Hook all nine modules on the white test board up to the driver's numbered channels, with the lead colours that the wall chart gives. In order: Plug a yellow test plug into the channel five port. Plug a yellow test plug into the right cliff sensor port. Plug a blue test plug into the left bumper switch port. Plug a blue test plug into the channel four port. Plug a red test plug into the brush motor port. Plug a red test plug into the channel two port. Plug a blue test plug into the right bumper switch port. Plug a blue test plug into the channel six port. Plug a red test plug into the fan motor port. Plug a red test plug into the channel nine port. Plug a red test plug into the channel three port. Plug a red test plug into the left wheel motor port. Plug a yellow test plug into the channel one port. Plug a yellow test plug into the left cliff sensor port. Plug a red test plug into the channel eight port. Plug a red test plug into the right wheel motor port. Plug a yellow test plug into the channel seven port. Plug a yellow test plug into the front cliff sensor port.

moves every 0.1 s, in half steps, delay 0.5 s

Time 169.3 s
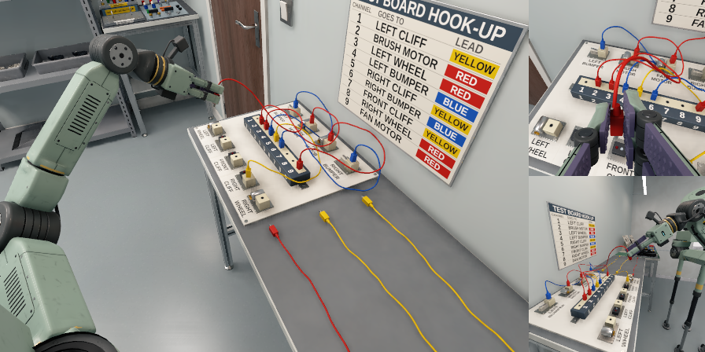C541 R460593435563557552563500423012e388611338

R503614547511498488500
R519608532
R531584524
R539554523
R537530524
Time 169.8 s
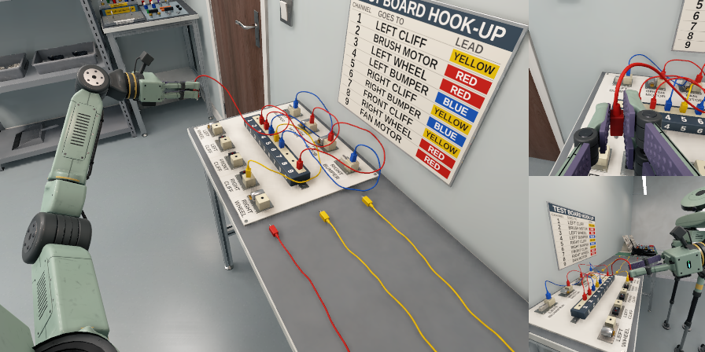C541 R442606460580529552555500416012e399627345

R529514518
R518506511
hold
R503500501
hold
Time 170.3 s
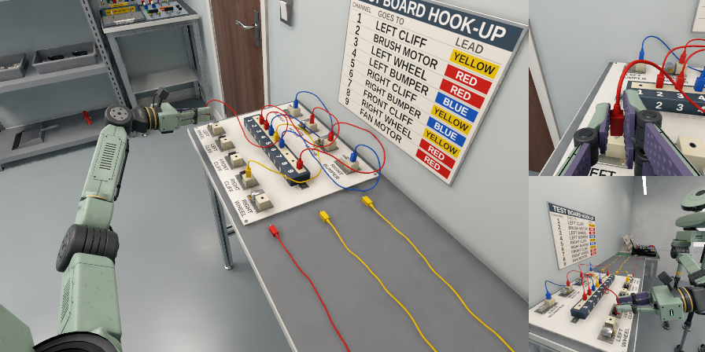C541 R447627467581524554556501417012e405635346

hold
R501502497
R501506496
R499508496
R499510498
R500512500
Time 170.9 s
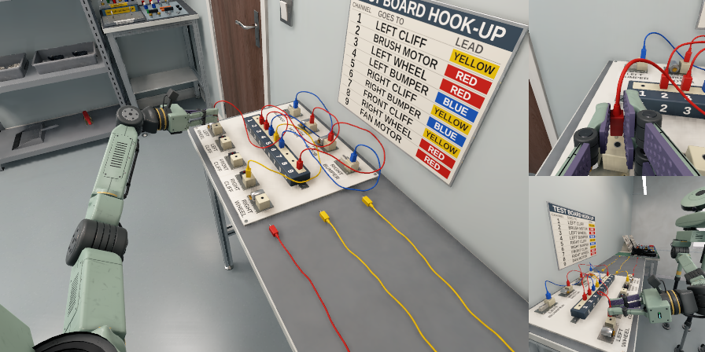C541 R451629470580524554556501417012e408634348

R500514500
R500518500
R502526499
R502528499
R502530499
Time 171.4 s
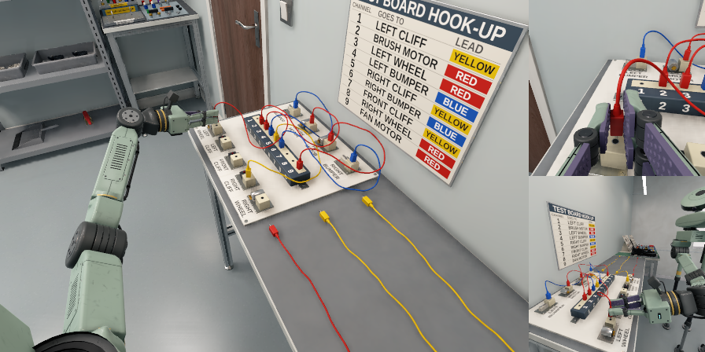C541 R451631469580524554556501417012e407636348

R503530501
R503524501
R503510501
R503502501
R502498499
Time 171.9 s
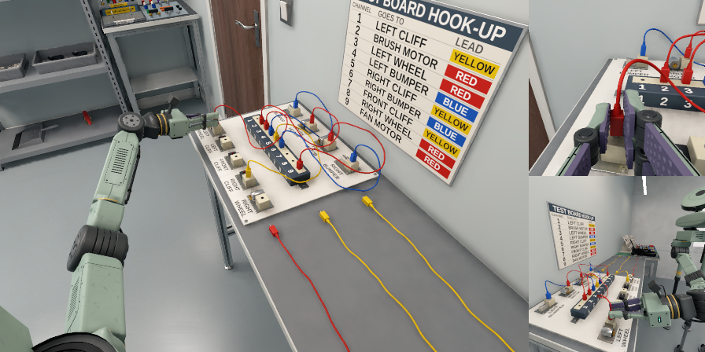C541 R451633469581522555556502417012e408638347

R502494499
hold
hold
R502494499499500498510
hold
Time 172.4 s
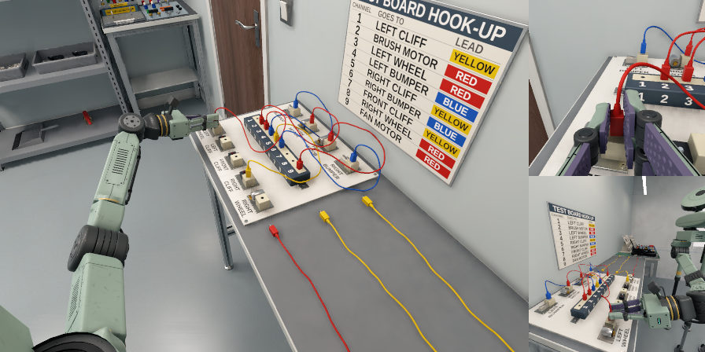C541 R451634469580524554556501417012e408637348

hold
hold
R490500495
R474494483501500502500
R458480474497500505500
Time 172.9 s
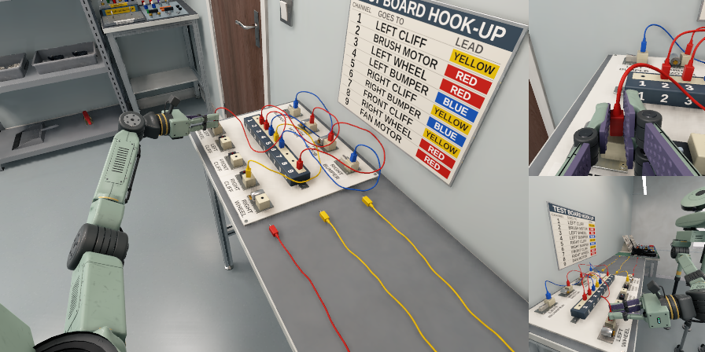C541 R451633469580524554556500417014e408637348

R449458466494502508500
R451428465488506516500
R469404470483510526500
R498400463479514534500
R527418441480522536500
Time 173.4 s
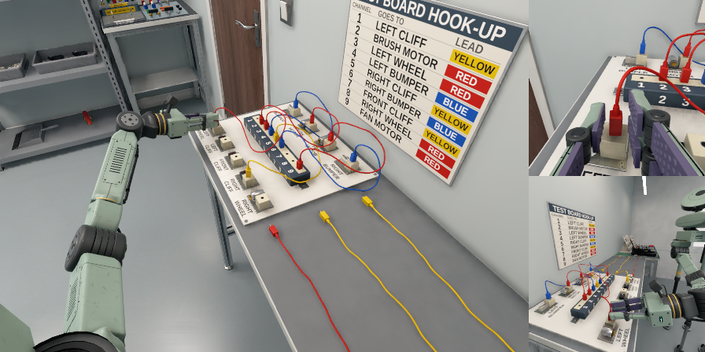C541 R448632467580525554556501417022e404637345

R546440422481528533500
R559456409485532530500
R564470404488532529500
R567476401490534528500
R568480398492534526500
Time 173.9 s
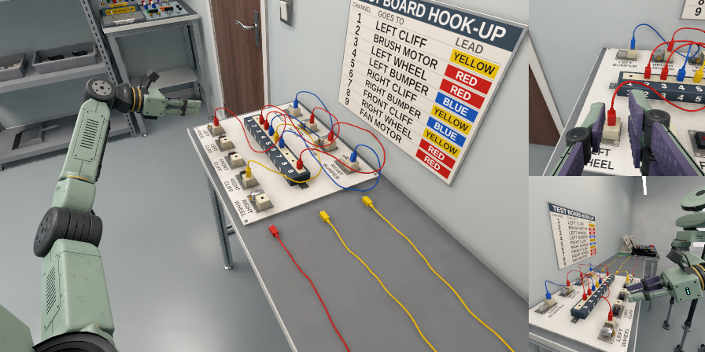C541 R441612458577547544549500413022e400614347

R570484398493534525500e507486502
R574488396495536525500e513488506
R572488399497536524500e512474505
R575490400498536526500e506446494
R575492400500538527500e510432493
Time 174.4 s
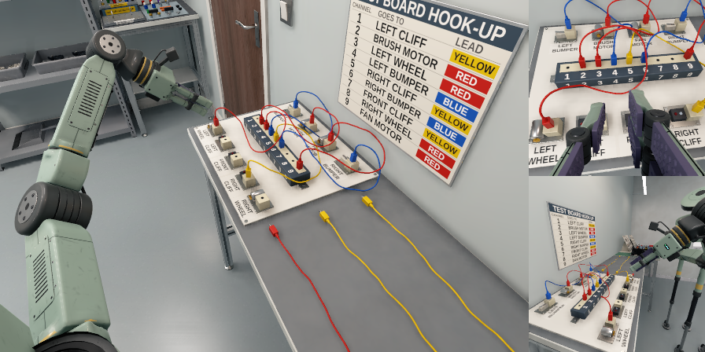C541 R457602434569571518524501403022e400605346

R576492404502540527500e518422490
R577492408502540527500e534434500
R579494412505540528500e549448509
R579496418509542527500e559460514
R579500424511542526500
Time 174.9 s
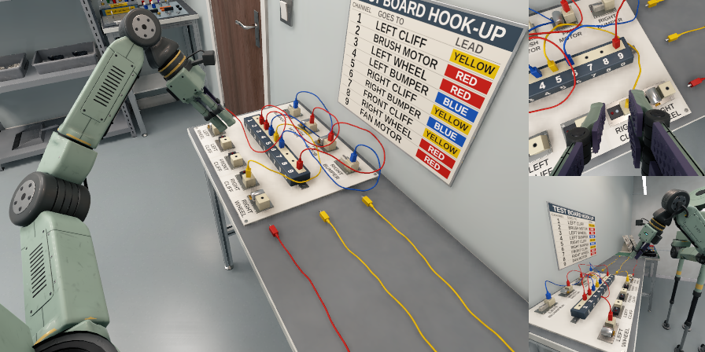C541 R475599408552585498495501400022e402595346

R578500429512544525500
R576500436515544527500
R576504444517544526500
R574510451520546523500
R575518459522548522500
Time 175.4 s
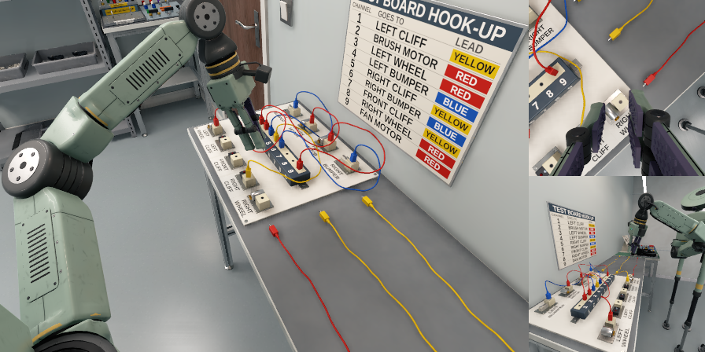C541 R492598388529595489464500407022e410583347

R570534471523546520500
R571556479525546517500
R559578495523540512500
R546592512517532507500
R531594524511522503500
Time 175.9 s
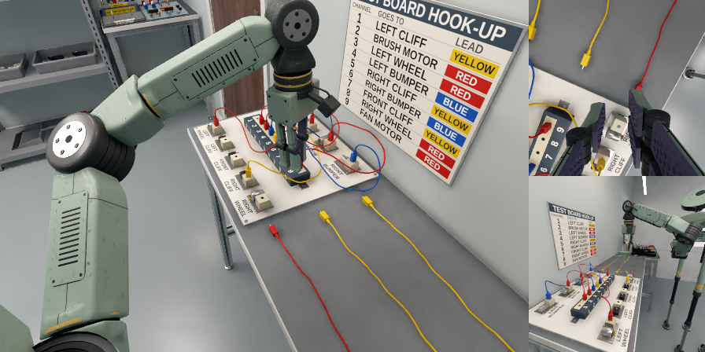C541 R514600371501600499428500431022e435574350

R519584527506514500500
R508562525502506499500
R504544520500504500500
R502528514
R500512506
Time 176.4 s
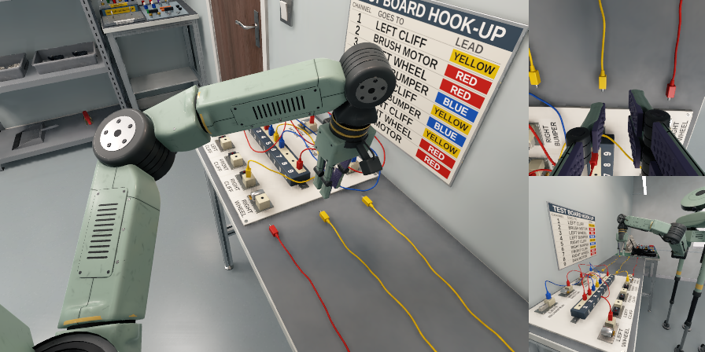C541 R529617369491598519408499460022e447579353

hold
hold
hold
R502516499502494499500
R501532497502490499500
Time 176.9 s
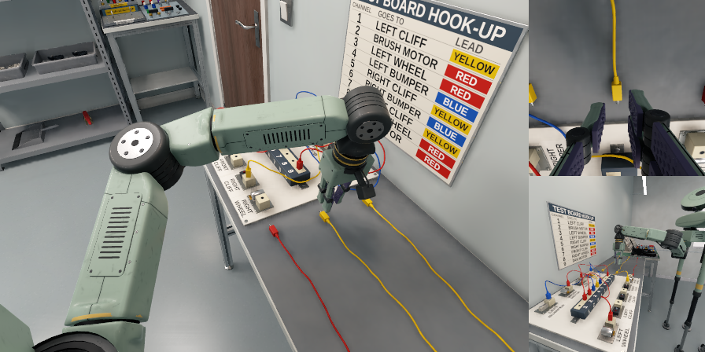C541 R531630374492598521406499465022e447584355

R501550497499490498500
R499556498499494498500
R498550501
R500538500
R500524500
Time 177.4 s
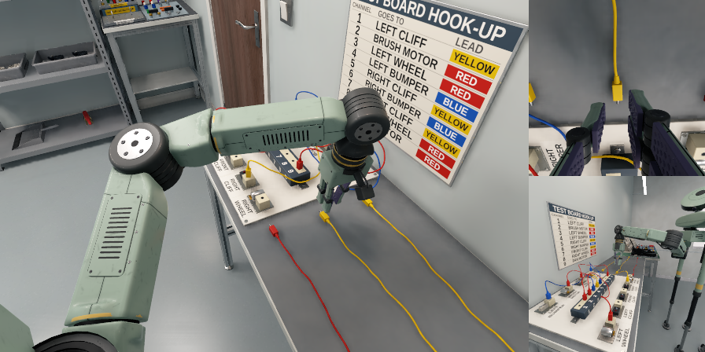C541 R531632374491597521407500463022e447585355

R500514500
R500506500
hold
hold
R500500500500500500478
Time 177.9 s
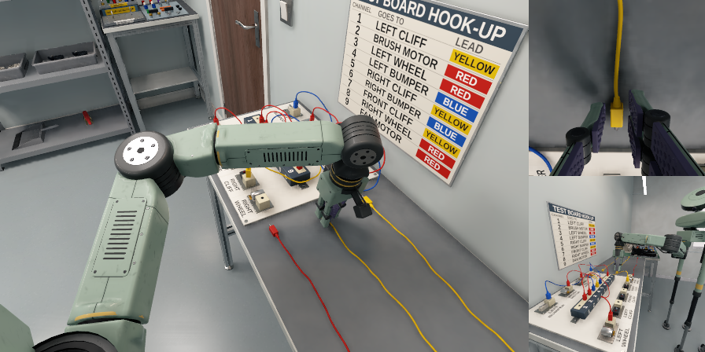C541 R531644374491597521409501459022e446590357

hold
hold
hold
hold
hold
hold
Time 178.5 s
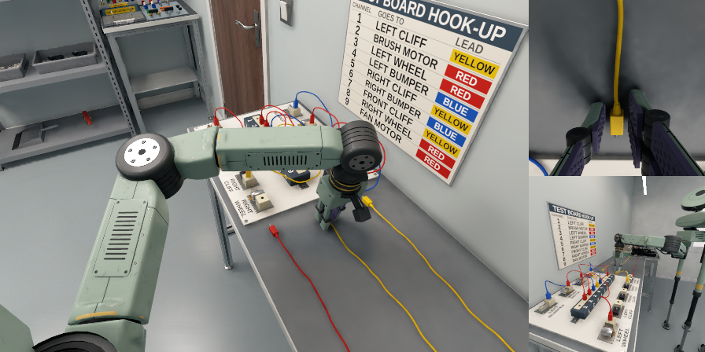C541 R531645374491597521409501459021e446590357

hold
R502492499500498500500
R503478501500494500500
R503456503497486499500
R504436507497480499500
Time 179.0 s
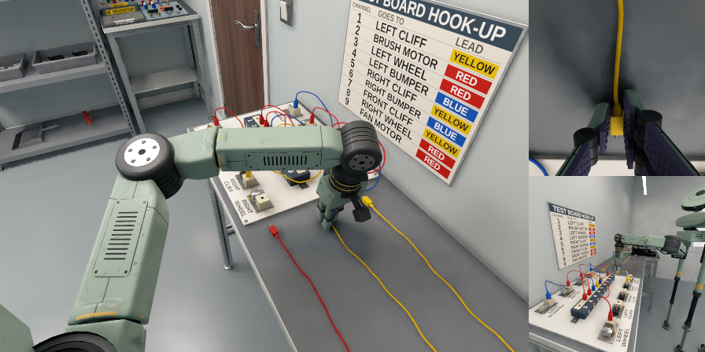C541 R531645374492597521409501459012e446590357

R504418511495472497500
R506406517492462496500
R504404526489454493500
R502410531491450490500
R497420537490448489500
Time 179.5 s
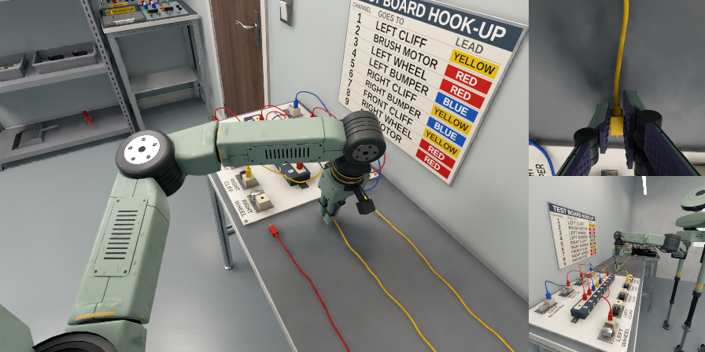C541 R531637375490598519412501452012e448587356

R494432540492448488500
R491442545491448484500
R487448550492446482500
R479456559493448477500
R473462566494452475500
